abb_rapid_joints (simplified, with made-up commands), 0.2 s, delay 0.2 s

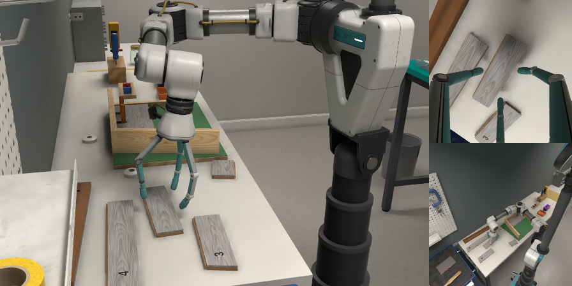R joints 89 30 -94 102 -101 85 79, 497 -25 43, 16 -2 -99, -98 9 -16, 89, tips 0 -51 199, 44 25 199, -44 25 200. Torso joints 417. Base. Camera 783 961 614, -35 -85 -40, -93 37 1
MoveAbsJ [89.4,29.8,-93.5,102.2,-101.0,84.5,78.7], v10, fine, tool0;
g_MoveTo 88.8;
Set_thumb [0.0,-51.0,199.5];
Set_index [43.9,25.4,199.4];
Set_middle [-44.0,25.3,199.5];
Set_torso [416.9];
Set_base [0.0,0.0,0.0];

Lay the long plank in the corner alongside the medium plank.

MoveAbsJ [87.5,29.3,-94.5,101.3,-103.0,82.9,78.8], v100, fine, tool0;
g_MoveTo 88.9;
Set_thumb [0.0,-50.5,199.5];
Set_index [44.3,25.5,199.5];
Set_middle [-43.8,25.0,199.6];
Set_base [-0.1,0.3,0.0];
